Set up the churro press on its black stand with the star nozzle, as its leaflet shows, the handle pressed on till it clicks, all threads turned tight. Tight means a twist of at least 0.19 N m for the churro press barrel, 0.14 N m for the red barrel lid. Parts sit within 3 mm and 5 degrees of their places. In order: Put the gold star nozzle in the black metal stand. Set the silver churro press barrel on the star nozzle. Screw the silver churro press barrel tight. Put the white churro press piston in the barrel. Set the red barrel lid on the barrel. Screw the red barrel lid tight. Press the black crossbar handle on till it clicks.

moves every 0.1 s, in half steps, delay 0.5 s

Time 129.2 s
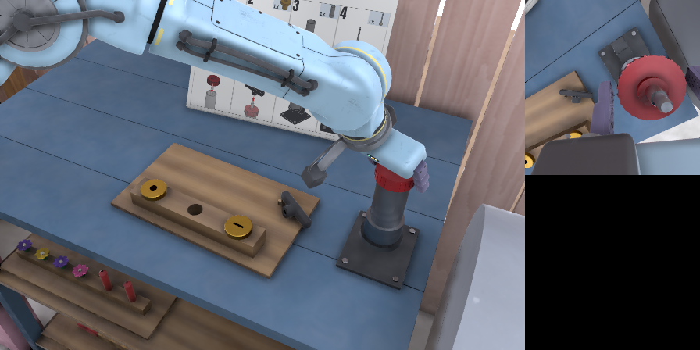C544 R543623384534587536573499432070e449552359

R501502488500464500460
R503500492500476502460
R504502496500490500460
R506502500500506498460
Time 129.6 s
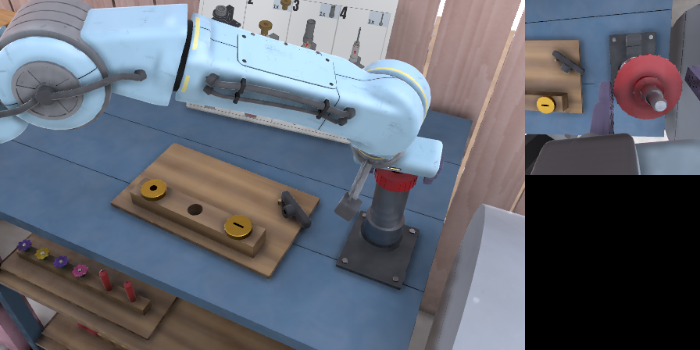C544 R541623380514587547596500471070e454561349

R508502505500524500490
R508502507500534498490
R507502509500536498490
R507502509500536500500e480452523
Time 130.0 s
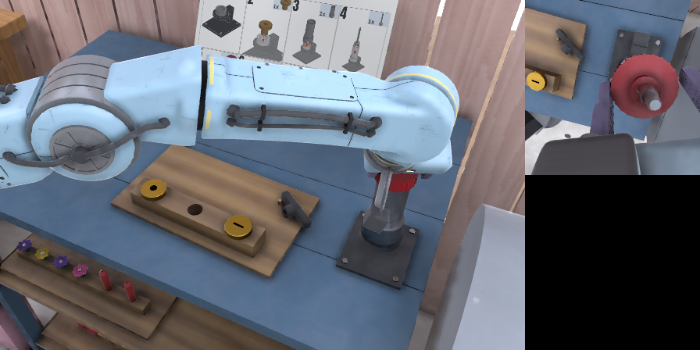C544 R541623378502587550600501495059e459576347

R508502507498536498500e482458529
R509502509498542498500e480458531
R511502511498558498500e475454540
R515502515498576498500e469458562
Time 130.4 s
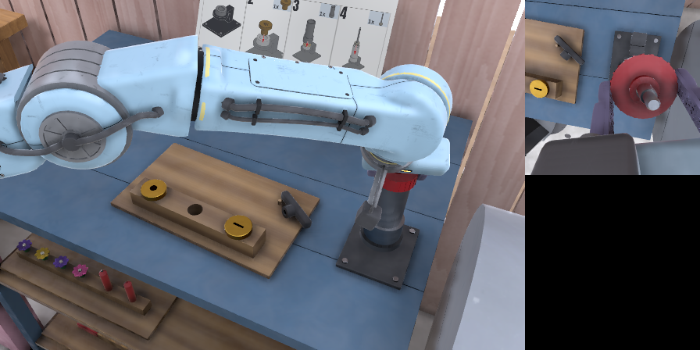C544 R541623379508587549599500483057e457569347

R519502513498584498500e468474578
R519502511498580498500e474494584
R520502507498578498500
R522502506498578498500
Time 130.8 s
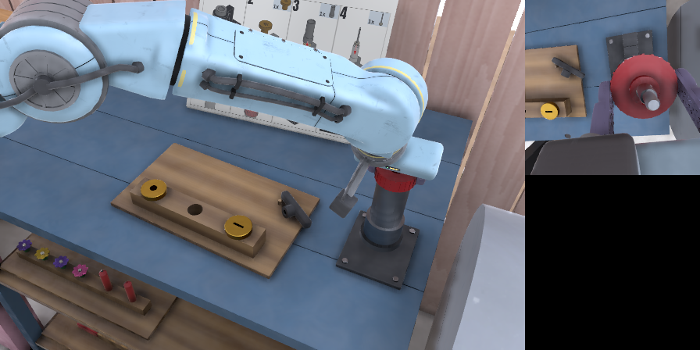C544 R542623381521587545590501456057e453559353

R522502504498576498500
R522502502496574498500
R518500499496564498500
R516500499496550498500
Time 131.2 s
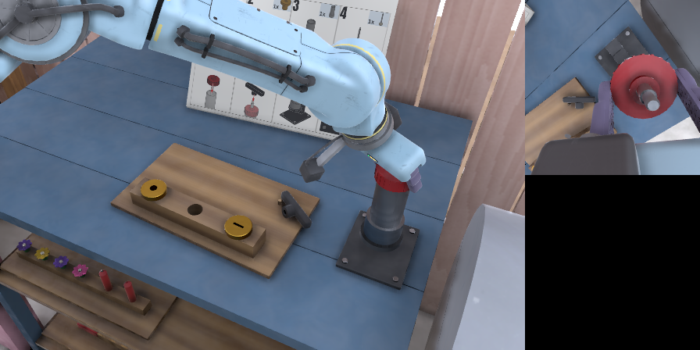C544 R545623384542587526551501414057e447553367

R514500499496540498500
R512500499496536498500
R512500499496536498500
R512498499498536498513
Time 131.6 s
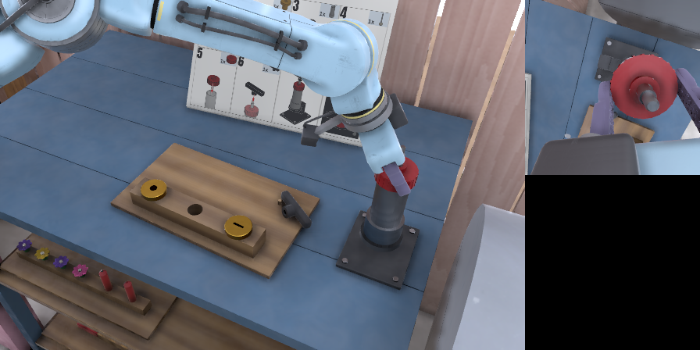C544 R550623384549587496490501400057e445566385

R508498503498516498500
R502502506498486500500
R493500510498460500500
R487498511498444500500
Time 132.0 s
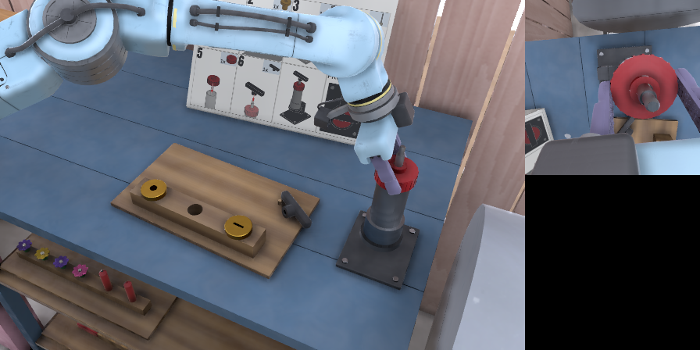C544 R552623383546587483464501407057e447574385

R481500509500438500500
R479500507500434500500
R478500502500430502500e493432459
R478500500500428502500e502444442
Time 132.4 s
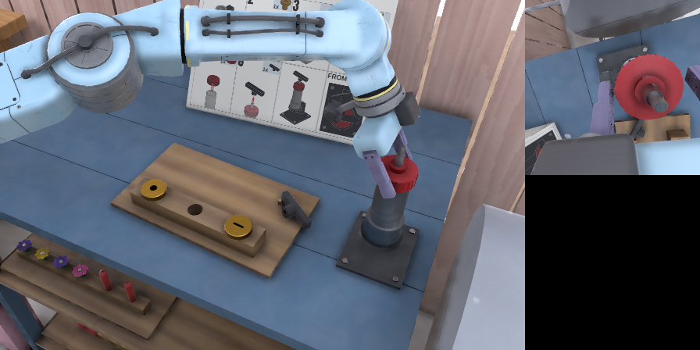C544 R553624384544587477454500411070e450579383

R478500494500426500500
R479498490500424500500
R481498489500422502500
R483500485502420502500
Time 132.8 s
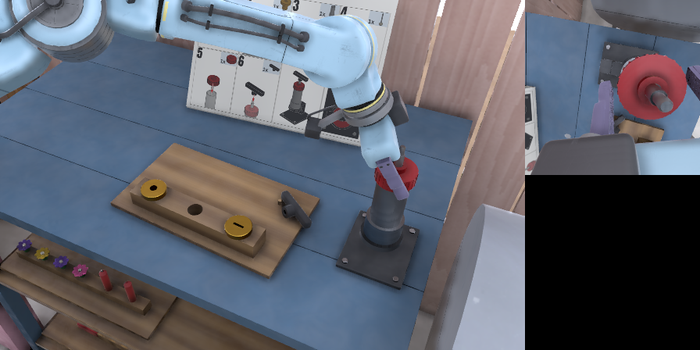C544 R550623386550587499498500400070e444563384

R484502479502414502500
R488500477500424500500
R495500484500446500500
R497502488500460502500
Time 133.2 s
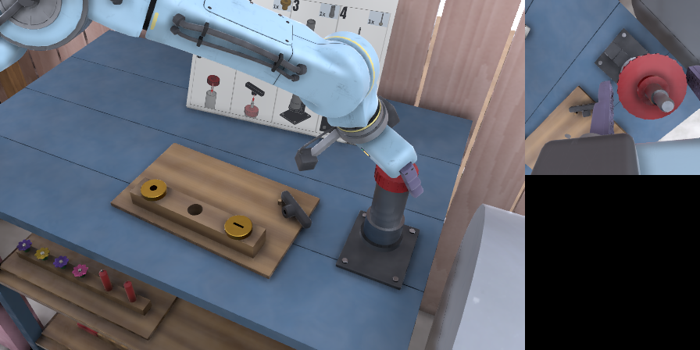C544 R545624385543587525551499414070e446553369

R499502488500466502500
R501502488500466502500
R503500490502466502460
R503502490502474500460
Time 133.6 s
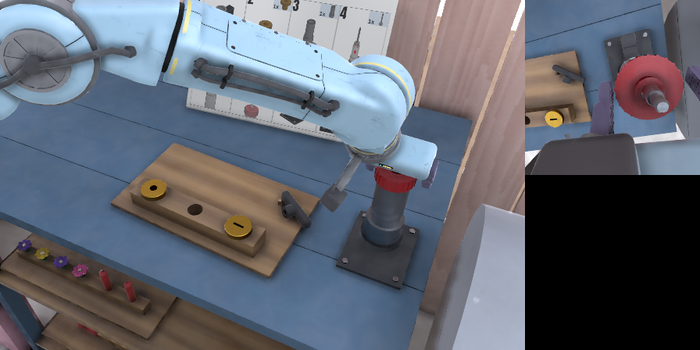C544 R541623381520587546592499462070e453559351

R505502492500488500460
R506502496500498500460
R506502500498502500490
R506502500498502500490
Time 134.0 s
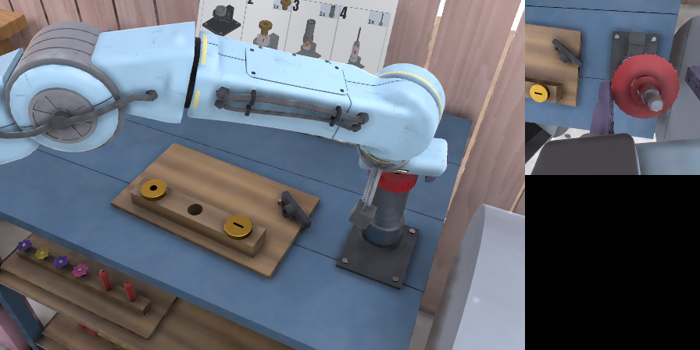C544 R541623379508587549599500485070e457568348

R506502500500502500490
hold
hold
R506502502500516500500
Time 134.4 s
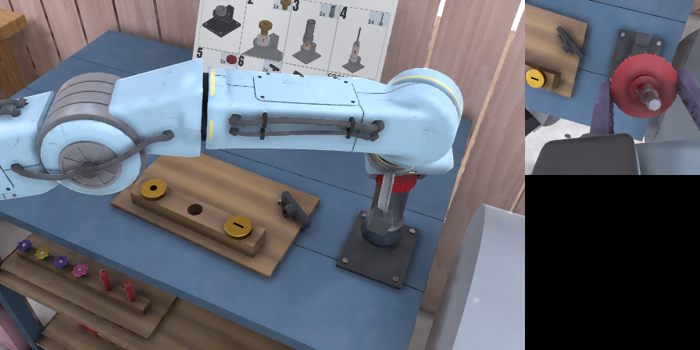C544 R541623378501587550600500497057e459579347

R508502507500530498500
R507504509500536498500
R507502509500536500500
R509502509498536500500
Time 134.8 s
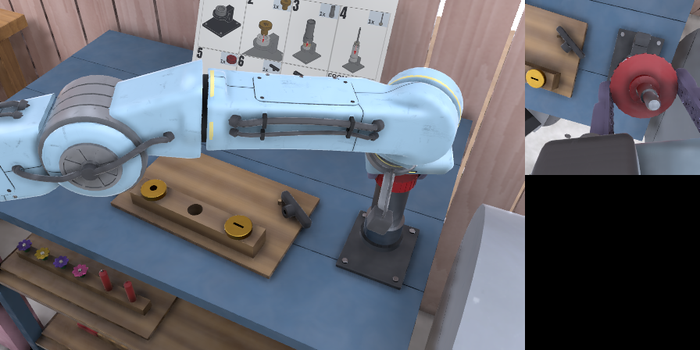C544 R541623378501587550600500497057e460580347

R510502507498534498500e484462525
R509502509500544498500
R515502513500566498500
R519502515498580498500
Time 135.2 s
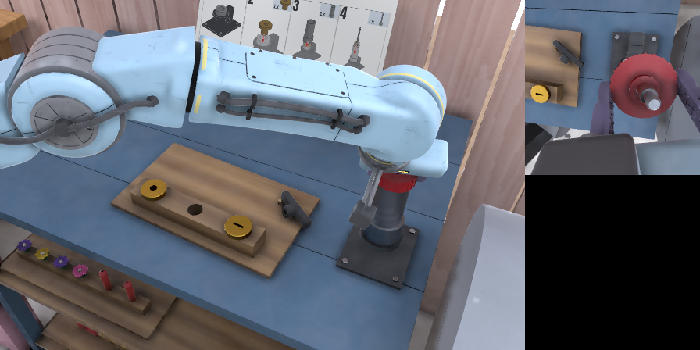C544 R541623379511587549597500477057e456567348

R521502514498582498500
R521502512498580498500
R522502508498578498500
R522502506498576498500
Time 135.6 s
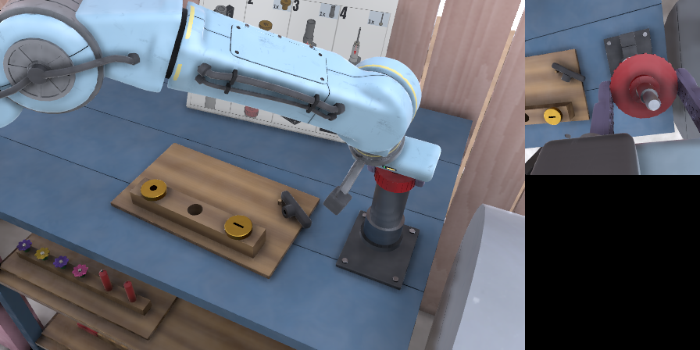C544 R543623381525587543585501448057e452558353

R524502502498576498500
R524502500498574498500
R520500499496560496500
R516500499496546496500
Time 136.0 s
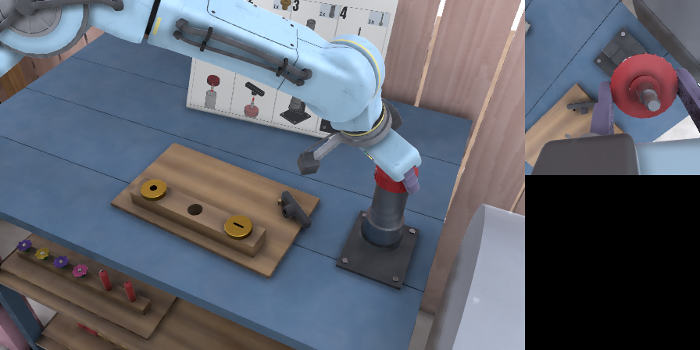C544 R546623384545587521541501409057e447553368

R514500499496538498500
R514500499498538498500
R514498499498538496500
R512498499498536496513
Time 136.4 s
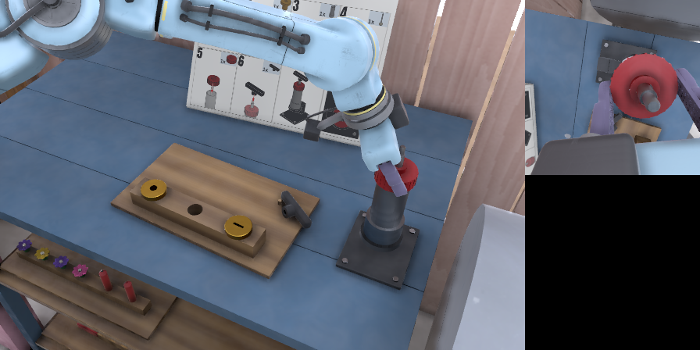C544 R550624384548587494487501401057e445563383

R504498506498512498500
R497498512500482498500
R491498509500458500500
R485500507500444500500e468430522
